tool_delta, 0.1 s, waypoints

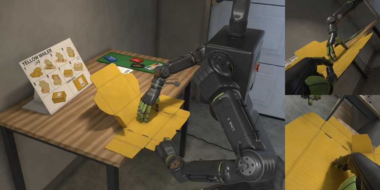R 54 840 1324, -3 100 -2, -55 -3 -83, 96, tips 15 -12 123, 21 106 124, 3 107 125, -13 107 121, -28 103 103. L 106 848 1028, -16 79 59, 20 62 -76, 0, tips 33 -78 94, 28 -110 121, 5 -40 64, -10 -37 59, -22 -37 55. Base. Camera 1655, 1 48 88, 100 -1 0

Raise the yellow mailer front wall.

R504496514506502501493t501504501i500501500m501494503r500499500l500501499 L549511541507494492500t501499500m500500500r500500500l500499500 B501500499
